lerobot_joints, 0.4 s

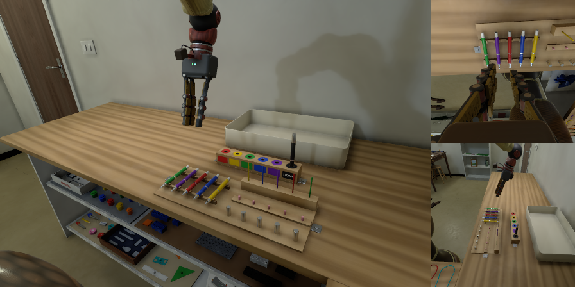R joints -4 46 14 64 6 74 13, 683 74 199, -33 7 -94, -19 -98 -1, 24. Torso joints 293. Base. Camera 100 -235 436, 83 35 -44, 36 -93 -7
{"j1.pos": -4.2, "j2.pos": 46.0, "j3.pos": 14.4, "j4.pos": 64.4, "j5.pos": 5.5, "j6.pos": 73.7, "j7.pos": 12.6, "grip.pos": 18, "t1.pos": 292.9, "forward.pos": 0.0, "left.pos": 0.0, "turn_left.pos": 0.0}

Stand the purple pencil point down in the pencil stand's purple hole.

{"j1.pos": -5.1, "j2.pos": 47.2, "j3.pos": 17.3, "j4.pos": 66.3, "j5.pos": 6.1, "j6.pos": 67.8, "j7.pos": 12.8, "grip.pos": 18, "t1.pos": 292.9, "forward.pos": 0.1, "left.pos": 0.0, "turn_left.pos": 0.0}
